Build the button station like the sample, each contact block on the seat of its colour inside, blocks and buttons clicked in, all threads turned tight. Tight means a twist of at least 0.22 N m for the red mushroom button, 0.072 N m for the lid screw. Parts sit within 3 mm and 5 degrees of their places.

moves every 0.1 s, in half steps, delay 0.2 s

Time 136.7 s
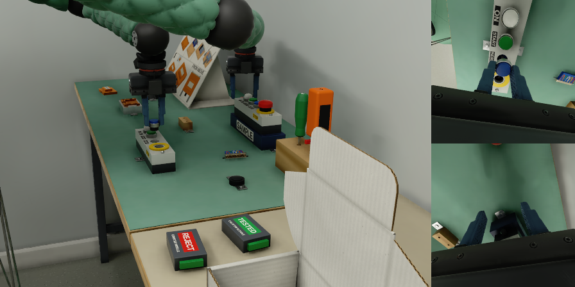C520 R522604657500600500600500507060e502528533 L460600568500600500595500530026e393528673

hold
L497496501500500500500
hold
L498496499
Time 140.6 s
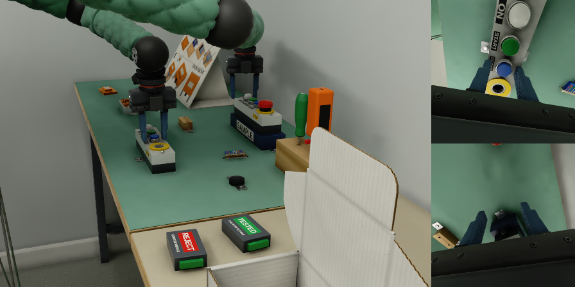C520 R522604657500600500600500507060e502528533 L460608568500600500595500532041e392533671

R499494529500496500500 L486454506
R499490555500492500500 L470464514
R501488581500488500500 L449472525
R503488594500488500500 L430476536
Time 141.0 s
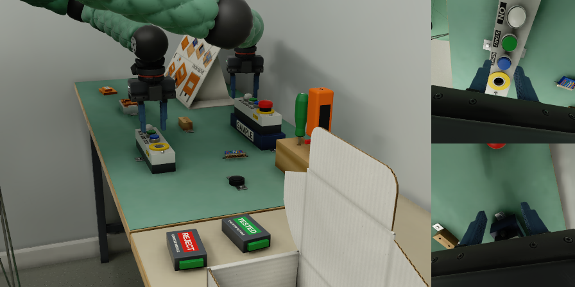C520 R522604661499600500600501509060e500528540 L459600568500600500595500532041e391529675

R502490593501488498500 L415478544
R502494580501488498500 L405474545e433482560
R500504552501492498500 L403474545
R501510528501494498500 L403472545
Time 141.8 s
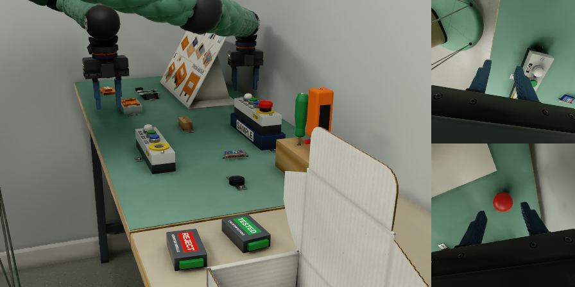C520 R524605686500600499598500521060e486525566 L424590586501600499595499532041e363523697

L457502518
L477510510
R500496496
hold
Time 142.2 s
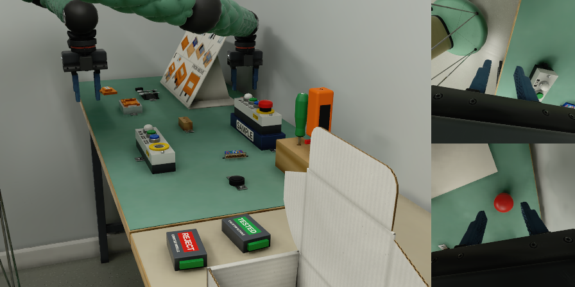C520 R524604686500600499598500521060e486525566 L413589592501600499595500532041e353523702

L500498496
hold
hold
hold
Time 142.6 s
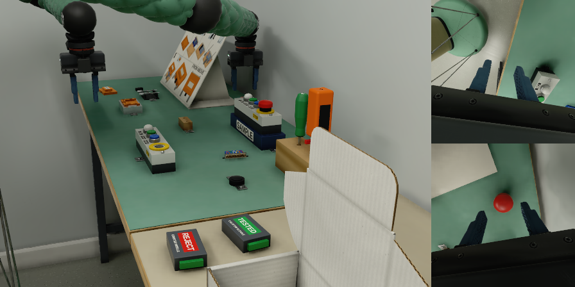C520 R524605686500600500598500521060e486525566 L412590593500600500595500532041e353523702

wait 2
L501498494
L503500495
hold
L499498497
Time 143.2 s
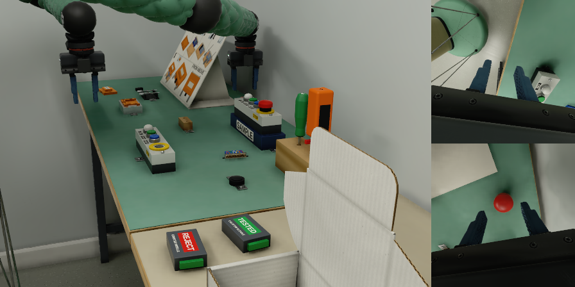C520 R524604686500600499598500521060e486525566 L412590592500600500595500532041e354523702

hold
R497498496
R498514495
R500536496
R501548494
R498544495
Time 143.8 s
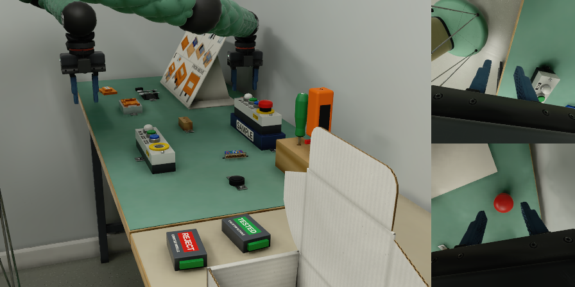C520 R524607686500600500598500521060e485527567 L412590592500600500595500532041e353523702

R498526495
hold
hold
hold
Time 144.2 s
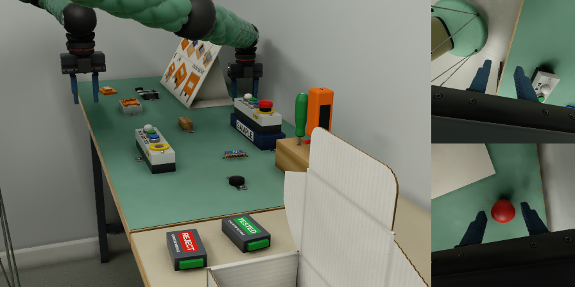C520 R524615686500600499598500521060e483529568 L412590593500600500595500532041e353523702

R499496497500500500460
R499496497500500500460
R497496496502500501460
R498496495502500501460
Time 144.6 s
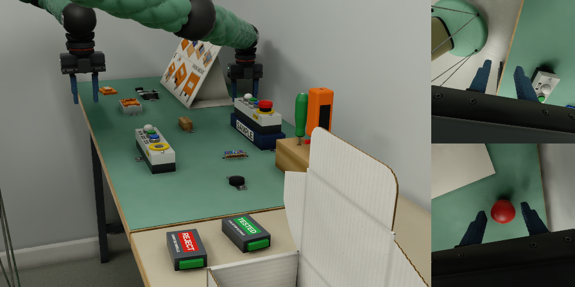C520 R524615686500600499598500521058e482529569 L412590592500600500595500532041e353523702

R500494496500500500490
R499478497500500500490
R499454497500500500490
R499424497
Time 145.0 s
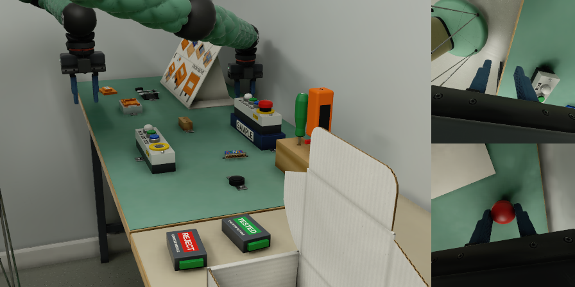C520 R524615686500600500598500521038e483529568 L412590593500600500595500532041e353523702

R497402496
R500388496
R498386495
R494398486
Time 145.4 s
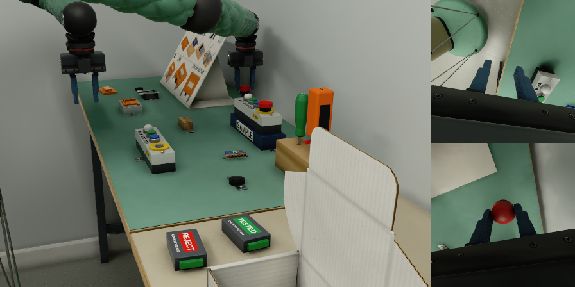C520 R524599686500600500598500521038e489521564 L412590593500600500595500532041e353523702

R486414470500496500500
R476446445500486500500
R466472422499474502500
R457494404499466502500e537522415
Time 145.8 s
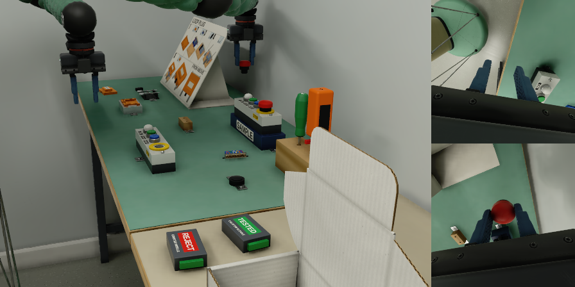C520 R521579680501600500597499525038e497514555 L412590593500600499595500532041e353523702

R453502395499460502500
R451508389499460502500
R450510391499460502500
R448512390499458502500
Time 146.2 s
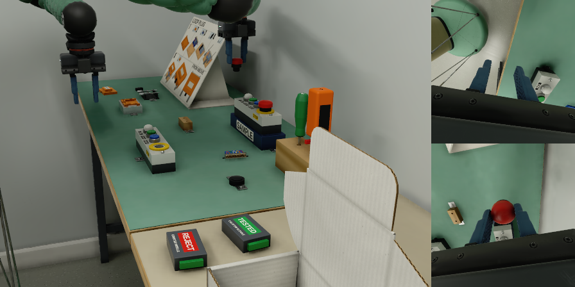C520 R514579663501600500589500546038e506516533 L412590592500600500595500532041e353523702

R447510392499460502500
R447510389499460502500
R449510393499460502500
R448512390499458502500
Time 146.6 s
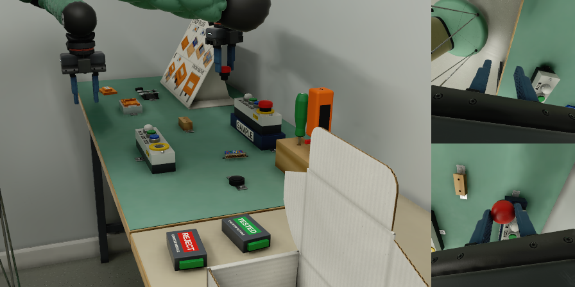C520 R504581641500600500573499569038e511518512 L413590592500600500595500532041e353523702

R448510395499460502500
R448508395499460502500
R448510395497460501500
R448510395498460499500
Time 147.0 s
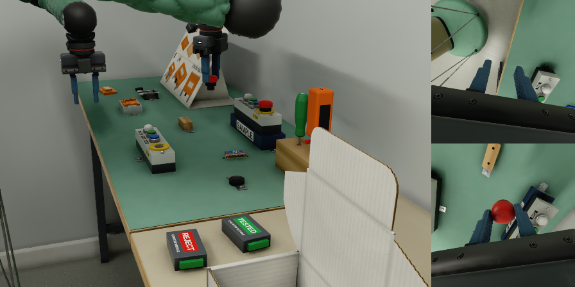C520 R493583619500600501550500587038e513518491 L413590592500600500595500532041e353523702

R448510395500460500500
R448508395499460502500
R449510393499460502500
R449510393499460502500e488488418
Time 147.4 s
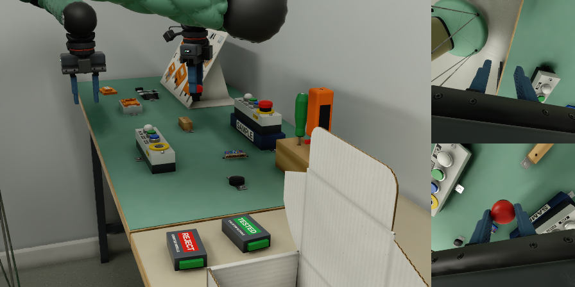C520 R483585597500600500523499597038e512516472 L413590592500600500595500532041e353523702

R448508395500460500500e487482421
R449508397498460499500
R449510397498462499500
R456520410499464502500
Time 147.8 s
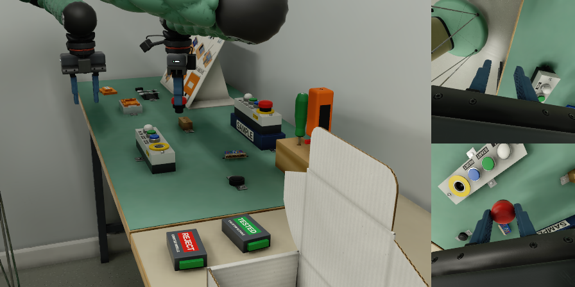C520 R473587575500600501494499600038e509513453 L413590592500600500595500532041e353523702

R464534425499468502500
R476542454500476500500
R487542477498482499500
R494526495500488500500
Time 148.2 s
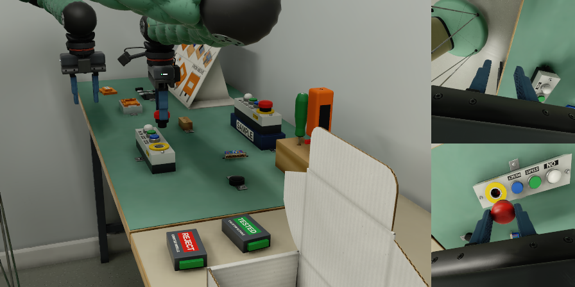C520 R465593558500600500470500595038e504513441 L413590592500600500595500532041e353523702

R497508501500496500500
hold
hold
hold
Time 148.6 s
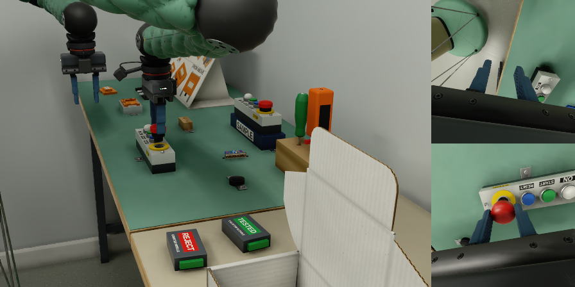C520 R464598556500600500464500593038e504514440 L413590592500600500595500532041e353523702

hold
hold
R497510501
R497520501
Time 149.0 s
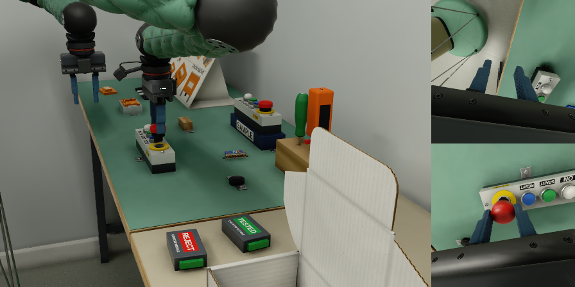C520 R464598556500600500464500593038e504514440 L413590592500600500595500532041e353523702

R497520501
R500510500
R499502502
R496498503
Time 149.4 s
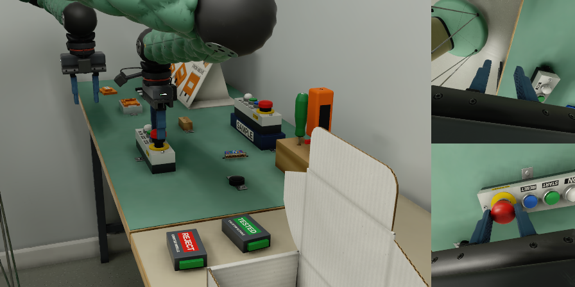C520 R465602556500600500464500593038e504516441 L413590592500600500595500532041e353523702

R494498504
R493498501
R494498499
R495500497
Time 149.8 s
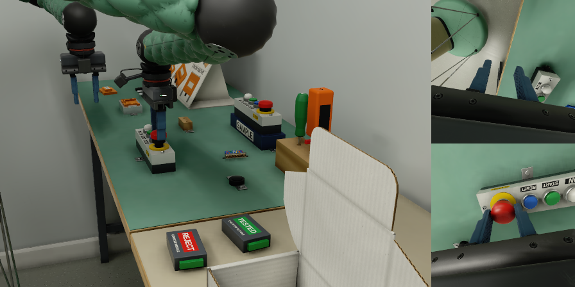C520 R464602556500600500464500593038e504516441 L413590592500600500595500532041e353523702

R496502498
R497506501
R497508501
R497508501
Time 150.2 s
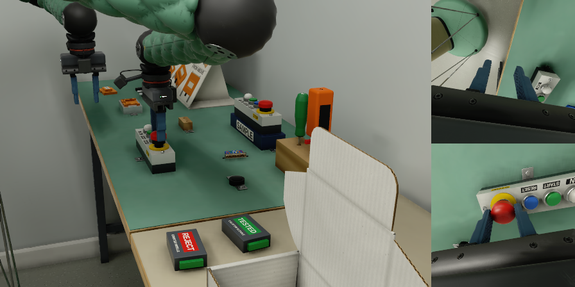C520 R464603556500600500464500593038e504517441 L413590592500600500595500532041e353523702

hold
hold
R496500500501544498500e500506504
R496500500501590498500
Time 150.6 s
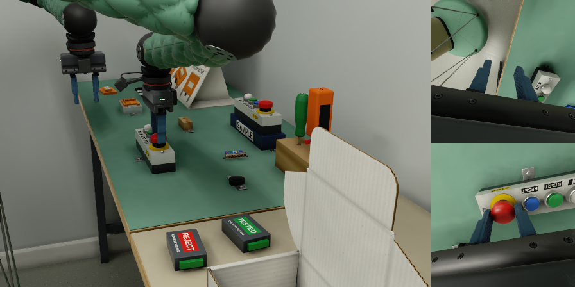C520 R464604556500600500464500593038e504517441 L413590592500600500595500532041e353523702

R496500500500612500500
R496500500500614500500
R497500501500614500500e494520499
R497500501500616500500
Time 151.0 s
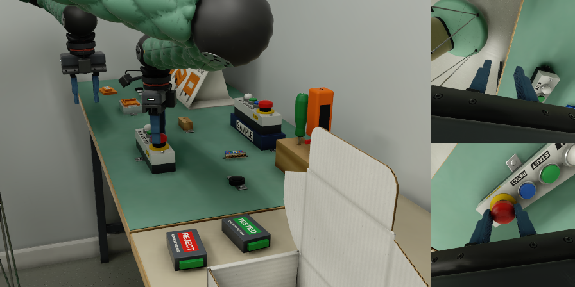C520 R464604556500600500533500594038e502520440 L413590592500600500595500532041e353523702

R497500501500614500500
R497500501500618500500e492524498
R497500501500616500500
R497500501500616500500
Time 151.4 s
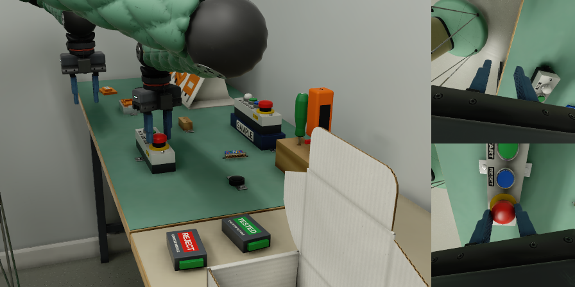C520 R464604556500600500591500541038e500524439 L413590592500600500595500532041e353523702

R497500501501616498500e494520499
R497500501501614498500
R497500501500616500500
R497500501500616500500
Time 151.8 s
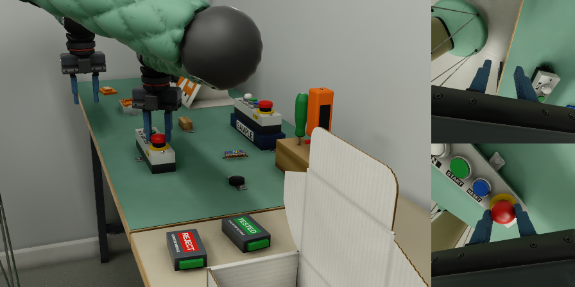C520 R464604556500600500592500461038e499528437 L413590592500600500595500532041e353523702

R497500501500616500500e491522500
R497500501500616500500
R497500501500614500500
R497500501500614500500
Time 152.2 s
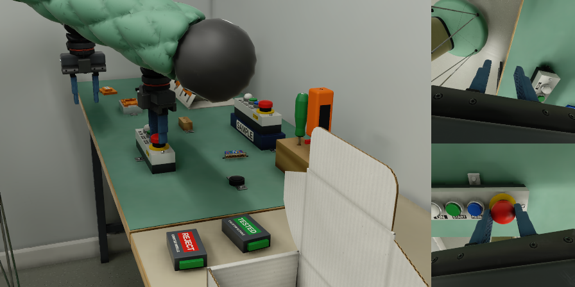C520 R464604556500600500534500406038e496532436 L413590592500600500595500532041e353523702

R497500501500616500500e488524501
R497500501500616500500
R497500501500614500500
R497500501500608500500
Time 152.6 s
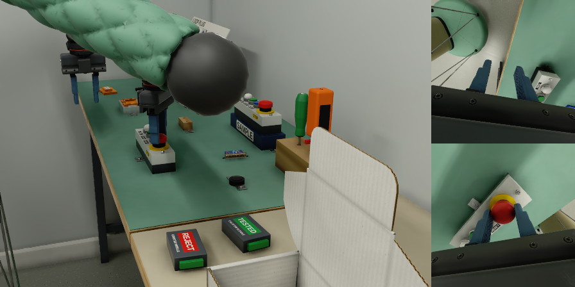C520 R464605556500600500455500411038e494537435 L413590592500600500595500532041e353523702

R496500500500570500500e494516504
hold
hold
R496500500500500500500
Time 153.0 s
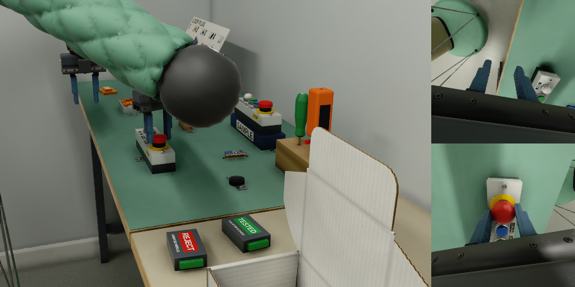C520 R464605556500600500417500445038e492540434 L413590592500600500595500532041e353523702

R497496501
hold
hold
hold
R497496501500500500512
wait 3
R496498498500496500500
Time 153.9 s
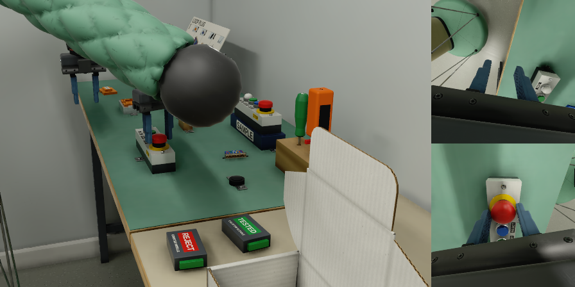C520 R464604556500600500416500445050e492540434 L413590592500600500595500532041e353523702

R496500498500464500500
R496500498500424500500
R497500501498398499500
R497498501501390498500e517476515
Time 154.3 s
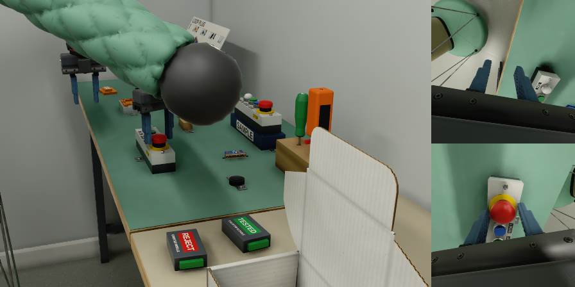C520 R464605556500600500433500426050e492539434 L413590592500600500595500532041e353523702

R497498501500388500500
R498496499500390500500
R496498498500392500500
R498496499500392500500
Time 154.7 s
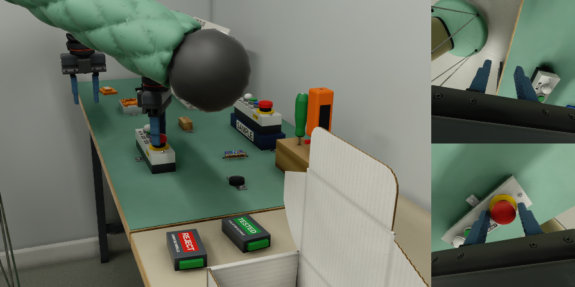C520 R464605556500600500506500400050e495534436 L413590592500600500595500532041e353523702

R497496501500390500500e514478512
R497496501500392500500
R497498501500390500500
R496498500500392500500
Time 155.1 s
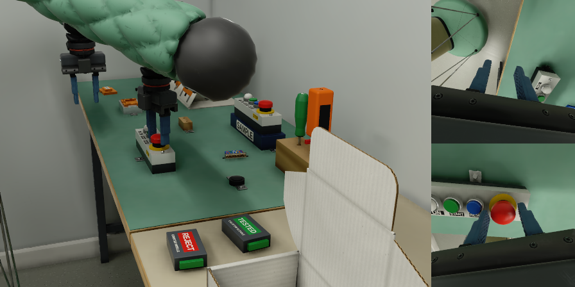C520 R464605556500600500575500434050e498529437 L413590592500600500595500532041e353523702

R497496501500392500500e514480512
R498496499500390500500
R498496499500390500500
R496496500500388500500
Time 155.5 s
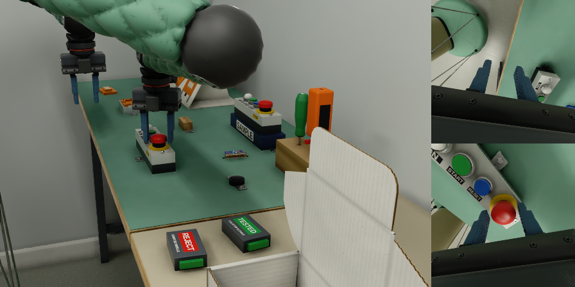C520 R464605556500600500600500505050e500526438 L413590592500600500595500532041e353523702

R496498500500392500500e511482513
R497498501500390500500
R497498501500392500500
R497496501500390500500
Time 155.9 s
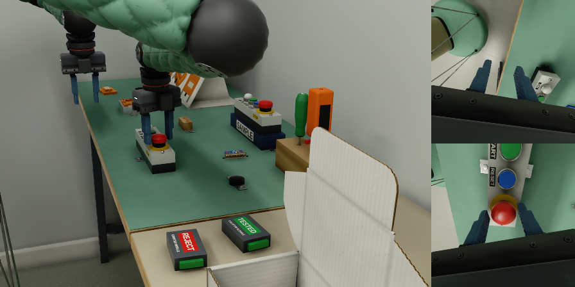C520 R464605556500600500566500575050e502522440 L413590592500600500595500532041e353523702

R498496499500390500500e511480514
R498498499500390500500
R497498501500390500500
R497496501500392500500
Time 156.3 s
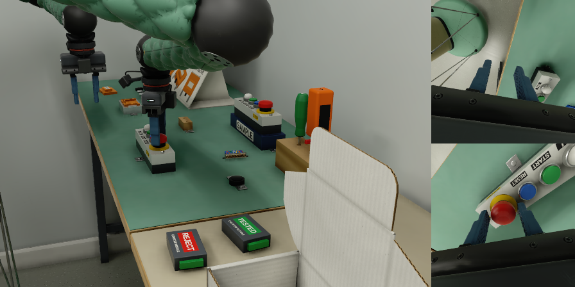C520 R464605556500600500493500600050e503518441 L413590592500600500595500532041e353523702

R497496501498390499500e512480515
R496498498498390499500
R496498500500388500500
R497498501500392500500
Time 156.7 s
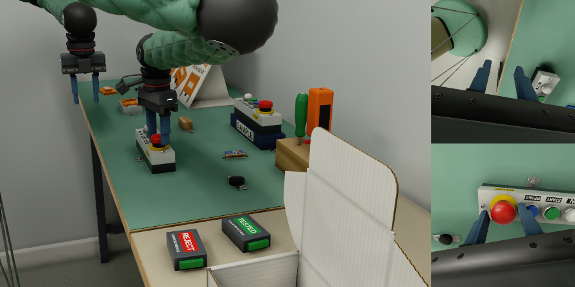C520 R464605556500600500425500566050e505514443 L413590592500600500595500532041e353523702

R497496501500390500500e511480514
R498496499500392500500
R497496501500424500500
hold
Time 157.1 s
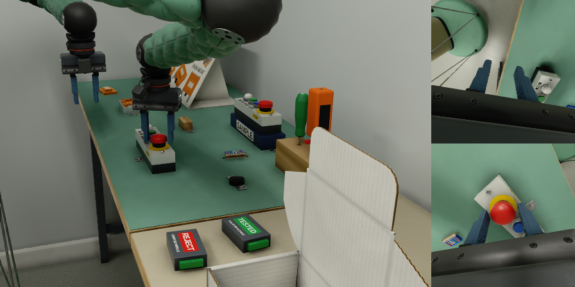C520 R464605556500600500400500494050e506510444 L413590592500600500595500532041e353523702

R496496500500494500500
R496498498500500500460
R498498499498500499460
R498498499498500499460
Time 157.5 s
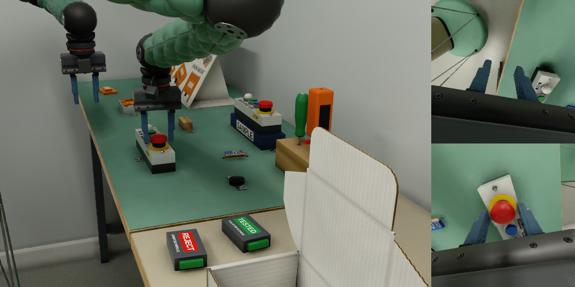C520 R464605556500600500402500480048e506510445 L413590592500600500595500532041e353523702

R497496501500500500461
R497496501500504500500
R497496501501536498500
R497496501501576498500
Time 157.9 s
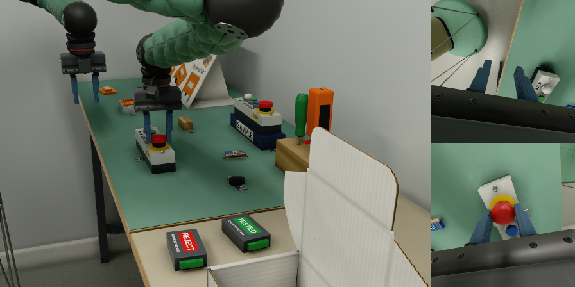C520 R464605556500600500402500481038e507510445 L413590592500600500595500532041e353523702

R497496501501602498500e496516498
R497496501501610498500
R497496501501610498500
R497496501501608498500
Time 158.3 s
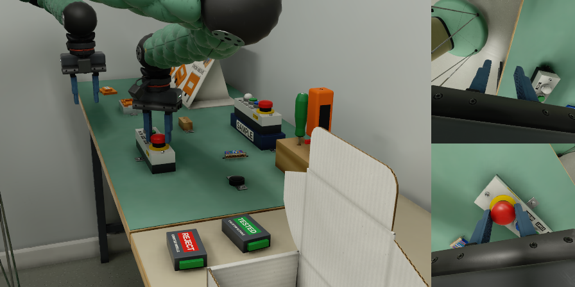C520 R464605556500600500410500544038e505513443 L413590592500600500595500532041e353523702

R497496501501610498500e495518497
R497496501501612498500
R497496501501612498500
R497496501500610500500
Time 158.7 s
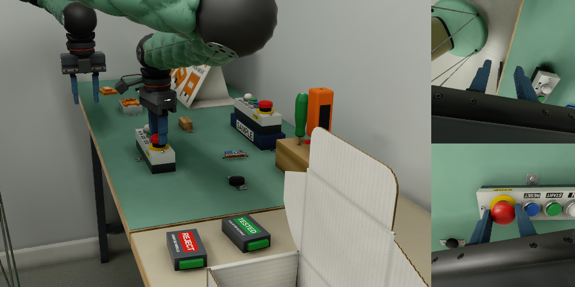C520 R464605556500600500467500594038e504517442 L413590592500600500595500532041e353523702

R497496501500608500500e496516500
R497496501498612499500
R497496501498610499500
R498496499500608500500
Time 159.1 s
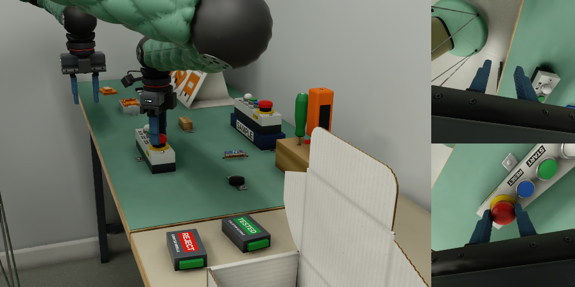C520 R464605556500600500544500590038e502521440 L413590592500600500595500532041e353523702

R498496499500610500500e494516499
R498496499498612499500
R498496499500610500500
R497496501500608500500
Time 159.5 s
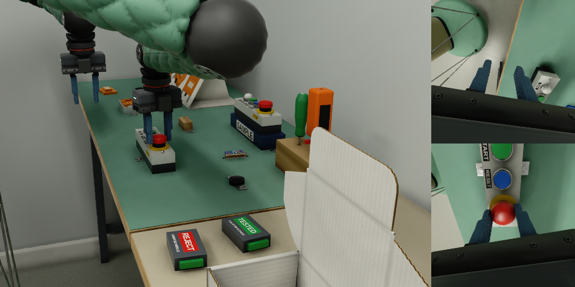C520 R464605556500600500595500532038e500524438 L413590592500600500595500532041e353523702

R496496498500610500500e493518501
R496496500500612500500
R496496500500612500500
R496496500500610500500
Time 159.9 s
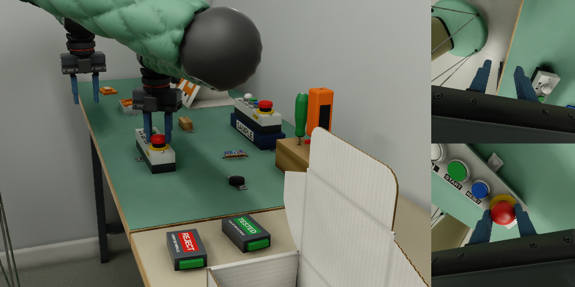C520 R464605556500600500590500456038e498528437 L413590592500600500595500532041e353523702

R496496500500610500500e493520501
R496496500500610500500
R496496500500610500500
R496496500500610500500
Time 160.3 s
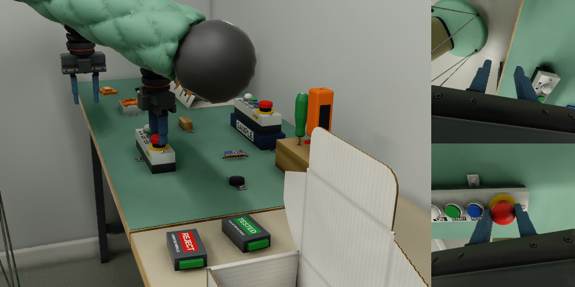C520 R464605556500600500532500405038e496533436 L413590592500600500595500532041e353523702

R496496500500610500500e489524499
R496496500500610500500
R496496500500608500500
R496496500500606500500e489522499
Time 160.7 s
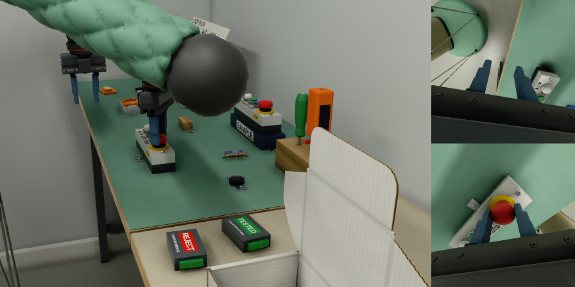C520 R464605556500600500456500410038e493537435 L413590592500600500595500532041e353523702

R496496500500574500500
R496496500500532500500
hold
hold
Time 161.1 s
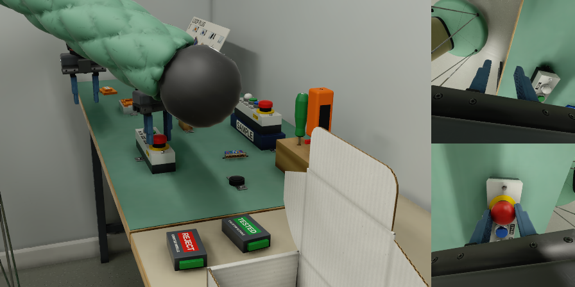C520 R464605556500600500417500445038e491540434 L413590592500600500595500532041e353523702

R497496501500500500512
hold
hold
hold
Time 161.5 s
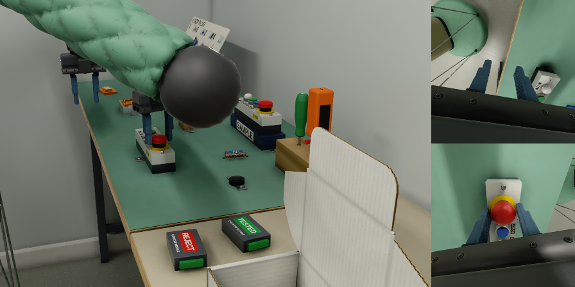C520 R464605556500600500416500445050e491540434 L413590592500600500595500532041e353523702

R497498501500496500500
R497498501500464500500
R496498500500422500500
R496498498500394500500e515478510
R498496499500390500500
